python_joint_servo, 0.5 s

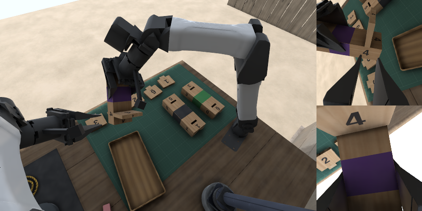R joints 33 24 67 55 89 55, 446 2 1006, 45 33 -83, 24 85 47, 70. L joints 5 21 78 73 37 39, 401 117 1034, 1 -81 -59, -50 51 -70, 26. Camera 132 173 1429, 37 -44 -82, -74 -67 3
right.servo_j([0.583, 0.420, 1.166, 0.962, 1.546, 0.955])
right.gripper.move(0.070)
left.servo_j([0.086, 0.373, 1.358, 1.271, 0.642, 0.680])
left.gripper.move(0.026)

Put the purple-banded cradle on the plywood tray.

right.servo_j([0.678, 0.569, 1.045, 1.180, 1.355, 1.080])
right.gripper.move(0.059)
left.servo_j([-0.115, 0.377, 1.244, 1.241, 0.725, 0.590])
